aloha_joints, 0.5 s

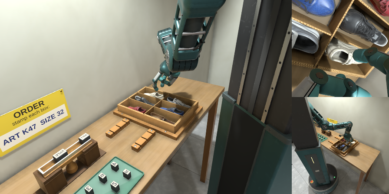R joints 101 28 70 -14 -112 -54, 10 -455 924, 25 -25 -94, 58 -74 35, 41, tips 0 30 107, 26 15 152, -24 14 152. Torso joints 813. Base. Camera 300 339 1356, -22 -84 -49, -96 28 -6
[1.762, 0.494, 1.216, -0.249, -1.952, -0.943, 0.28, 0.000, 0.030, 0.107, 0.026, 0.015, 0.152, -0.024, 0.014, 0.152, 0.813, 0.000, 0.000, 0.000]

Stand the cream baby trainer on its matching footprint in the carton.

[1.768, 0.702, 1.047, -0.245, -1.943, -0.942, 0.45, 0.000, -0.042, 0.152, 0.037, 0.021, 0.152, -0.037, 0.021, 0.152, 0.813, 0.000, 0.000, 0.000]
